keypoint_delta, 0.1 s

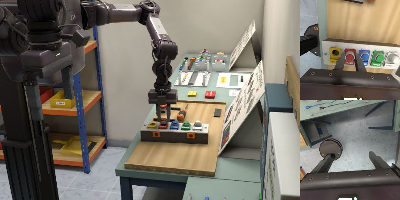R -214 283 751, 0 100 0, -33 0 -94, 110. L 31 621 1420, 0 100 0, 98 0 -18, 27. Base. Camera 711, -1 35 94, 100 4 0

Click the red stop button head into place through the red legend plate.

R500500500 L499512500474501505527501495 B500500500
